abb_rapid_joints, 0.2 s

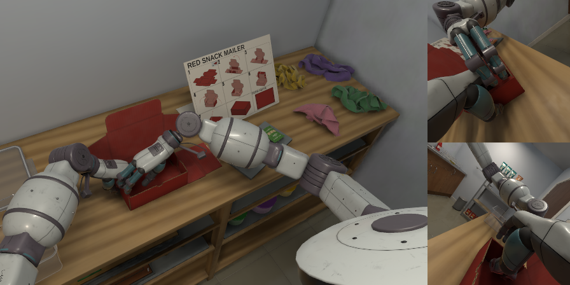R joints 80 26 -57 83 108 -60 -67, 740 94 89, 4 45 -89, -17 89 43, 55, tips 21 20 153, 30 96 154, 6 96 154. L joints 93 41 -77 80 103 -61 -60, 791 139 24, 8 1 -100, -2 100 1, 4, tips 22 -53 150, 30 -76 154, 5 -77 154. Torso joints 461. Base. Camera 115 306 1034, 52 -41 -75, -53 -84 10
T_ROB_R: MoveAbsJ [80.1,26.0,-57.4,83.1,107.9,-60.0,-66.6], vmax, fine, tool0;
T_ROB_R: g_MoveTo 55.4;
T_ROB_R: Set_thumb [21.3,20.3,153.2];
T_ROB_R: Set_index [30.0,95.9,154.5];
T_ROB_R: Set_middle [5.8,96.3,154.2];
T_ROB_L: MoveAbsJ [93.4,40.8,-76.8,80.4,102.7,-61.3,-60.4], vmax, fine, tool0;
T_ROB_L: g_MoveTo 3.5;
T_ROB_L: Set_thumb [22.0,-52.8,150.4];
T_ROB_L: Set_index [30.3,-76.4,153.6];
T_ROB_L: Set_middle [5.2,-77.0,153.9];
Set_torso [460.5];
Set_base [0.0,0.0,0.0];

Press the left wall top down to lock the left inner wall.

T_ROB_R: MoveAbsJ [79.8,25.6,-57.4,82.4,107.8,-60.0,-67.2], vmax, fine, tool0;
T_ROB_R: g_MoveTo 55.1;
T_ROB_R: Set_thumb [21.4,20.0,153.2];
T_ROB_R: Set_index [30.1,95.6,154.5];
T_ROB_R: Set_middle [5.8,96.2,154.2];
T_ROB_L: MoveAbsJ [93.2,40.7,-76.9,80.1,102.7,-61.3,-60.5], vmax, fine, tool0;
T_ROB_L: g_MoveTo 0.0;
T_ROB_L: Set_thumb [24.8,-73.6,141.5];
T_ROB_L: Set_index [29.6,-59.7,147.7];
T_ROB_L: Set_middle [5.8,-68.0,150.5];
